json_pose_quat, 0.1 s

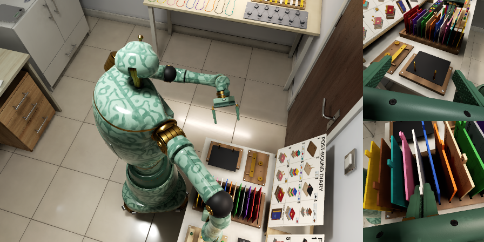R 138 -485 104, 56 49 -67, 65 -76 -1, 3. L 433 -167 200, -38 -81 -45, -85 49 -18, 110. Base. Camera -187 -711 1521, 27 44 -86, 84 -55 -2
{"right": {"position": [0.138, -0.485, 0.104], "rotation": [0.144, -0.858, -0.316, -0.379], "gripper": 0.003}, "left": {"position": [0.433, -0.167, 0.200], "rotation": [0.413, 0.383, -0.760, 0.326], "gripper": 0.110}, "base": [0.000, 0.000, 0.000]}

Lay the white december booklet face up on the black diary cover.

{"right": {"gripper": 0.000}}
